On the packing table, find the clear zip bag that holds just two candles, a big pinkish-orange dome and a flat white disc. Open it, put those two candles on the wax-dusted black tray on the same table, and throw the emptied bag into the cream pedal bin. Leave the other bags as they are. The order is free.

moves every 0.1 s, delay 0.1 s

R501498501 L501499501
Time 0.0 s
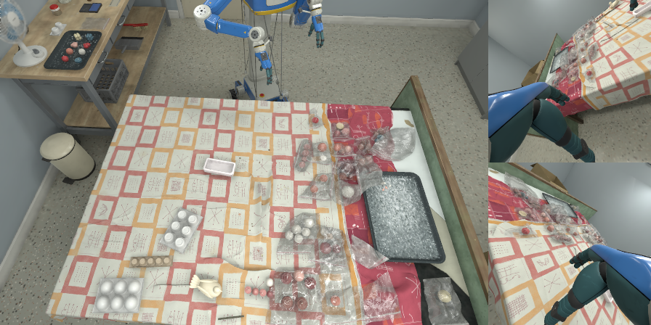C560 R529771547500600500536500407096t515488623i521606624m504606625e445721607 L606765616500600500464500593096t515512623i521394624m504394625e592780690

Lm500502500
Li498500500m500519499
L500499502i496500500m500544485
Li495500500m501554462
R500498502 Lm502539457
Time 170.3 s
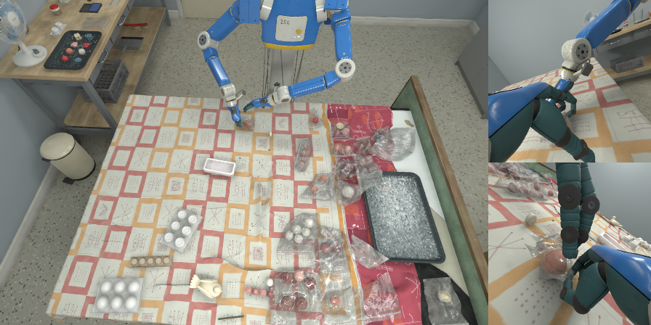C560 R491831508521598502510500400000t518538606i519550608m507545563e447755602 L512809520476593529595517525096t515512623i521394624m504394625e625741519

L502495483484510489500e488514508
L504494483486508490500e489512507
L505495485489506492500e491509506
L505496489493504494500e493506505
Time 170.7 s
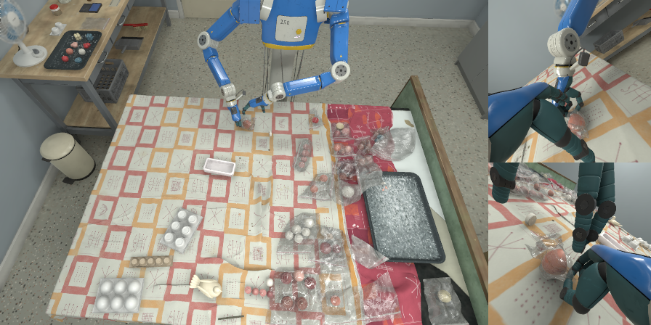C560 R491832508521598502510500400000t518538606i519550608m507545563e447755602 L512807511495600505600505504096t515512623i521394624m504394625e619748523

L505497494496502496500e495504503
L503498498498501498500e497502501
hold
hold
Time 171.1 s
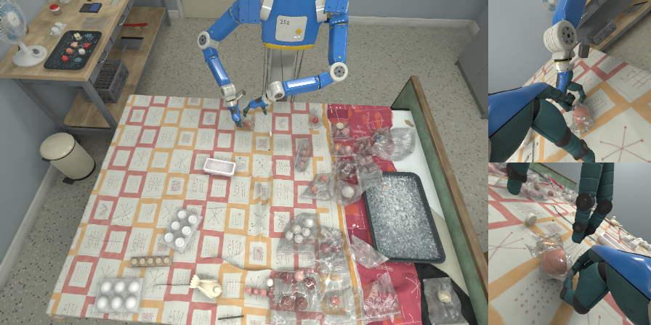C560 R491831508521598502510500400000t518538606i519550608m507545563e447755602 L514807508500600500600500501096t515512623i521394624m504394625e618749524

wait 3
L502498501
hold
hold
L501498501
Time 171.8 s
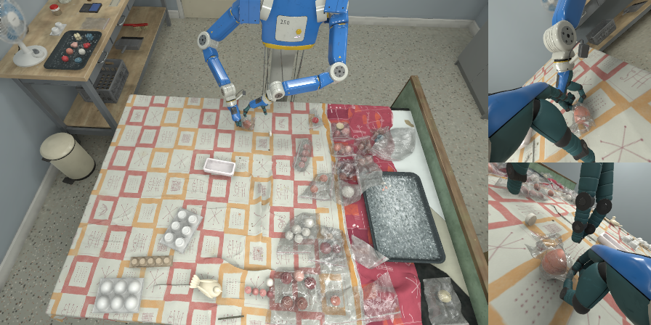C560 R491831508521598502510500400000t518538606i519550608m507545563e447755602 L514807508500600500600500501096t515512623i521394624m504394625e618749524

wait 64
R501500501500500495500 L498505500500505500500
R501502501501500490500 L495512499500509500500
R500504500501500488500 L494514499500511500500
R499503500501500488500 L494514500499511500500
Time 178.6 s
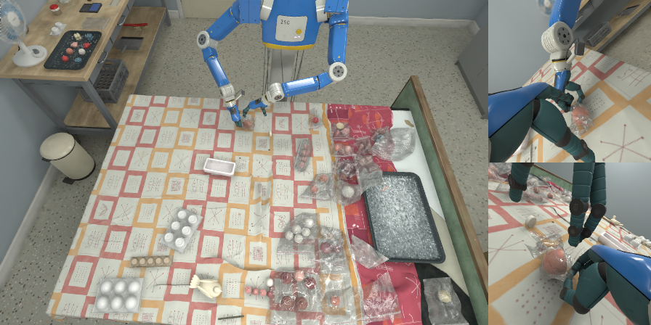C560 R492832508530595503510500400000t518538606i519550608m507545563e444752600 L513810507500600500600500493096t515512623i521394624m504394625e614749524

R500502501501500490500 L495513500499510500500
R499501501501500493500 L497511500500507500500
R500500501501500495500 L498509500500504500500
R500499500500500497500 L500508500500502500500
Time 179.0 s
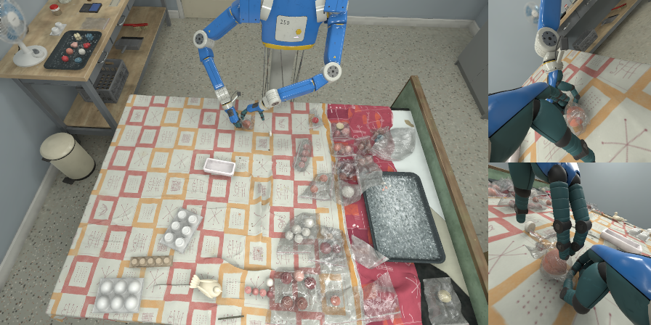C560 R492834508542591504510500400000t518538606i519550608m507545563e442748595 L510816507500600500598500480096t515512623i521394624m504394625e609750525

R500498501 L500508501
R499498501 L501507501
R499498502 L501506501
R498498502 L502507501
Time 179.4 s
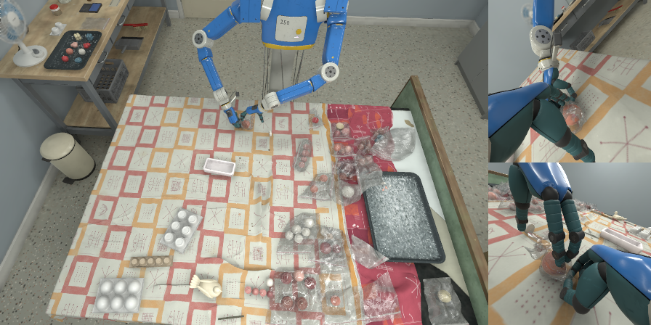C560 R491834508544590504510500400000t518538606i519550608m507545563e441747595 L510820507500600500598500479096t515512623i522394624m504393625e608751527

R497498503 L502507501
R496498503 L503507500
R496498503 L503507500i499501500
R496499503 L503508500m500504501
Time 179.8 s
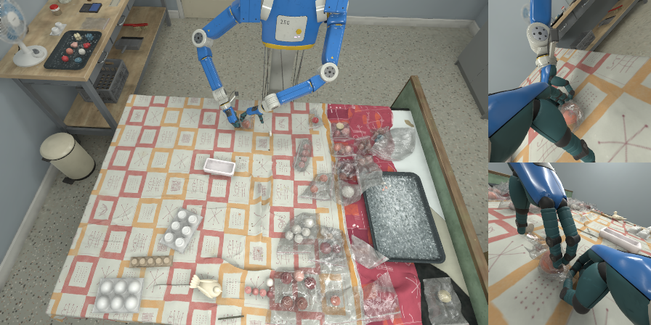C560 R490834509544590504510500400000t518538606i519550608m507545563e441746595 L510822507499600500598501479096t515512623i522394624m504390624e607752527

R495499503 L504509499m500505501
R495498503 L504508499m500506502
R496498502 Lm500508502
Li500503501m500509502
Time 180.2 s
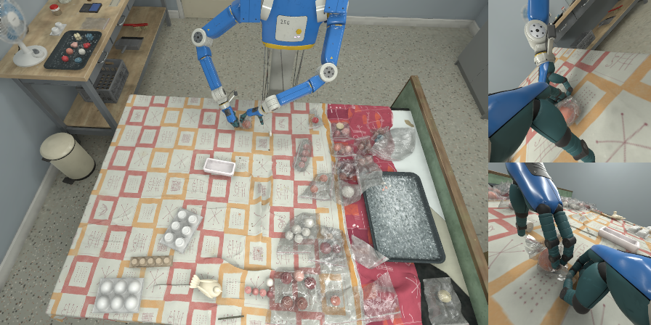C560 R488834510544590504510500400000t518538606i519550608m507545563e440745596 L510824507498600500598502479096t515512623i521392623m504388624e607753529

Li500504501m500510502
Lm500511502
Li500504501m500511502
Li500504501m500511502
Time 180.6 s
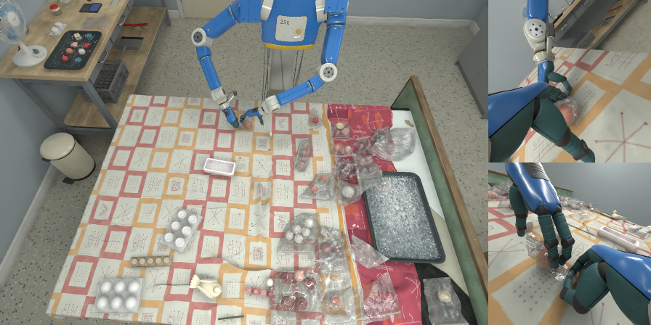C560 R488834510544590504510500400000t518538606i519550608m507545563e440745596 L510825507499600500598501479096t515512623i521394623m504390624e606753529

Li500506502m499511503
Li500507502m499511502
Li500508502
Li500508502m500510502
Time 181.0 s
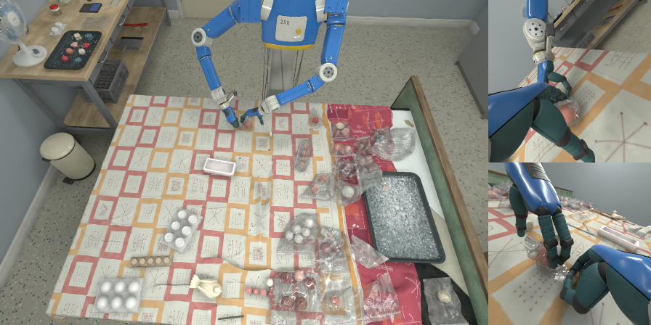C560 R488834510544590504510500400000t518538606i519551608m507545563e440745596 L510825507499600500598501479096t515512623i521398625m504393625e606753529

Li500508502
Li500508502m500509501
Li500508502
Li499508502
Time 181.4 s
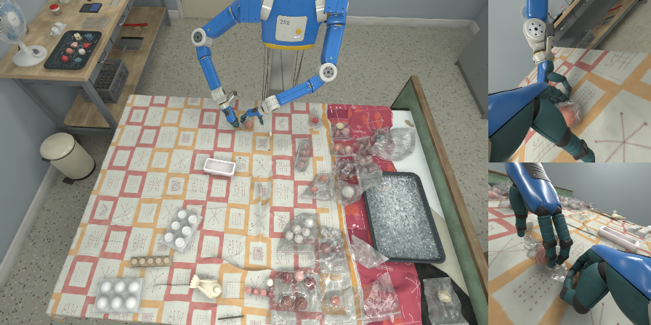C560 R488834510544590504510500400000t518538606i519551608m507545563e440745596 L510825507499600500598501479096t515512623i521402626m504396626e606753529

Lm499506501
L504501499i499506501
Lm500504501
Li500505501
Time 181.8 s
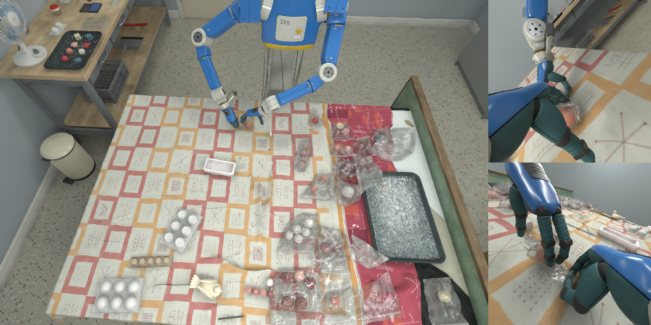C560 R488834510544590504510500400000t518538606i519551608m507545563e440745596 L510825507499600500598501479096t515512623i521404627m504397626e606753529

Li500504501m500503500
Lm500503500
Li499503500m500503500
Lm500502500
